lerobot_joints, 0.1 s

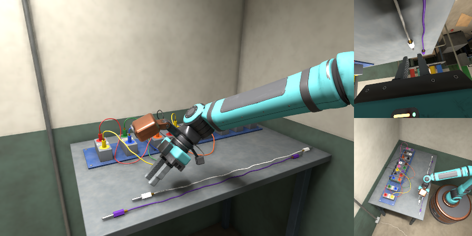R joints -14 -6 122 53 60 -99, 560 282 62, 5 72 -69, -100 7 -1, 24. Base. Camera 8 513 452, 82 -47 -32, -50 -87 0
{"j1.pos": -13.9, "j2.pos": -5.7, "j3.pos": 121.5, "j4.pos": 52.8, "j5.pos": 59.6, "j6.pos": -98.6, "grip.pos": 22, "forward.pos": 0.0, "left.pos": 0.0, "turn_left.pos": 0.0}

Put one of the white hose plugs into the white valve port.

{"j1.pos": -14.1, "j2.pos": -5.6, "j3.pos": 122.0, "j4.pos": 53.3, "j5.pos": 59.1, "j6.pos": -98.5, "grip.pos": 22, "forward.pos": 0.0, "left.pos": 0.0, "turn_left.pos": 0.0}
